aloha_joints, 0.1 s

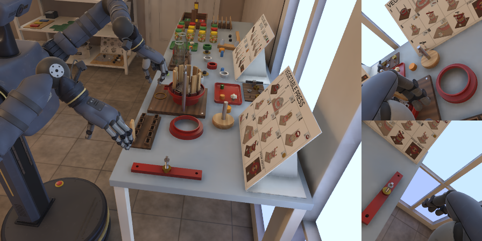R joints 98 61 -63 120 78 -98 55, 478 -247 203, 0 0 -100, 100 0 0, 96, tips 15 -12 123, 21 106 124, 4 106 125, -13 107 122, -28 104 102. L joints 129 35 -106 108 85 -82 83, 532 121 200, 1 0 -100, -98 -20 -1, 19, tips 15 -30 124, 24 -64 126, 6 -64 125, -10 -40 66, -21 -39 59. Torso joints 580. Base. Camera 730 -795 689, -8 81 -59, 99 13 4
[2.258, 0.605, -1.856, 1.884, 1.487, -1.425, 1.451, 0.20, 0.015, -0.030, 0.124, 0.024, -0.064, 0.126, 0.006, -0.064, 0.125, -0.010, -0.040, 0.066, -0.021, -0.039, 0.059, 1.706, 1.060, -1.099, 2.099, 1.370, -1.707, 0.967, 1.00, 0.015, -0.012, 0.123, 0.021, 0.106, 0.124, 0.004, 0.106, 0.125, -0.013, 0.107, 0.122, -0.028, 0.104, 0.102, 0.580, 0.000, 0.000, 0.000]

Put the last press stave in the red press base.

[2.226, 0.496, -1.836, 1.914, 1.480, -1.396, 1.539, 0.20, 0.015, -0.030, 0.124, 0.024, -0.064, 0.126, 0.006, -0.064, 0.125, -0.010, -0.041, 0.065, -0.021, -0.039, 0.059, 1.704, 1.061, -1.099, 2.100, 1.369, -1.705, 0.967, 1.00, 0.015, -0.012, 0.123, 0.021, 0.106, 0.124, 0.004, 0.106, 0.125, -0.013, 0.107, 0.122, -0.028, 0.104, 0.102, 0.580, 0.000, 0.000, 0.001]
